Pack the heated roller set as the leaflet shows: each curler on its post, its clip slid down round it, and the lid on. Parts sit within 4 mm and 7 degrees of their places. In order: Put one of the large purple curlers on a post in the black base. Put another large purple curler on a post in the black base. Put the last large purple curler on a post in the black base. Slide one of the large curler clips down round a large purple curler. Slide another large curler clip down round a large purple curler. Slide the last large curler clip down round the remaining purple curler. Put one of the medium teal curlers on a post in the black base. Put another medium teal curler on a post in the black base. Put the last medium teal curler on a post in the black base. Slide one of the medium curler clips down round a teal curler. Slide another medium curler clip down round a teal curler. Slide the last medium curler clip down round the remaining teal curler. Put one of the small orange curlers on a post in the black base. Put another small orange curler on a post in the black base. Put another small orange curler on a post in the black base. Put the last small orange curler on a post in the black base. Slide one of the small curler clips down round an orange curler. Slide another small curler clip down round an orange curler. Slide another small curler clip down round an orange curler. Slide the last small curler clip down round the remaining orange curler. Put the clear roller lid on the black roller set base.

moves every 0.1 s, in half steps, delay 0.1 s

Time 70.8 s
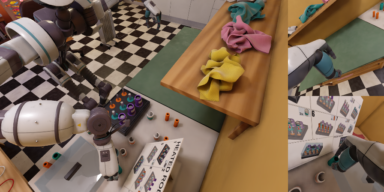C551 R459665285500600500508500400014t521534654i523581655m508554593e347575301 L514619511500600500414500551034t521479653i521405655m509446593e440597623

Rt500505498i500495498m500500499
Rt501510497i501490497m500499496
R500498500t501512497i502488497
R500480500m500500496
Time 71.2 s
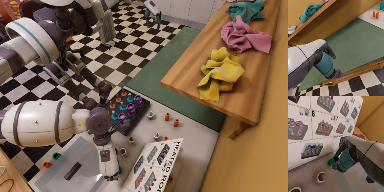C551 R459665285500600500508500400012t521535653i523580655m508554591e347575301 L514619511500600500414500551034t521479653i521405655m509446593e440597623

R500456502m500500496
R500424504m500500496
R500400512m500500496
R501392534
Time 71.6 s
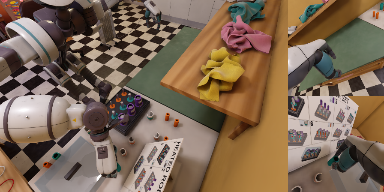C551 R459653285500600500508500400012t521535653i524579655m508554586e346572302 L514619511500600500414500551034t521479653i521405655m509446593e440597623

R501400562t502512497m500500496e496466508
R502432594500498502500e508474506
R502464618500496502500m500500496
R504488636502496502500
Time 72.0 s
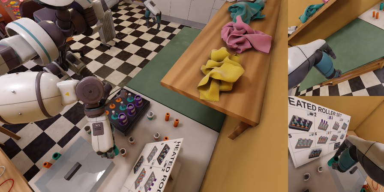C551 R459635300501600499509499400012t521535653i524579655m509554581e344565304 L514619511500600500414500551034t521479653i521405655m509446593e441597623

R503498642502496502500m500501498
R503502644502496502500e560472511
R501504644502496502500e570476513
R501504644502496502500e582472519
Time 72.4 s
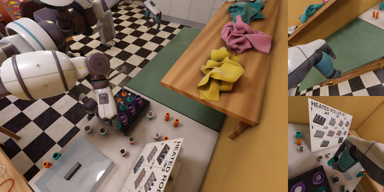C551 R459634330501600499512499401012t521535653i524579655m509555579e353559306 L514619511500600500414500551034t521479653i521405655m509446593e441597623

R503504642502494502500e588470524
R504504630e588470528
R502506610e580474527
R501510578502498502500e560486521
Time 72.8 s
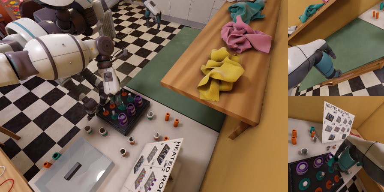C551 R459635357501600499515499401012t521535653i524579655m509555579e371553311 L514619511500600500414500551034t521479653i521405655m509446593e441597623

R501516550
R500516524
R500514508
R500510500
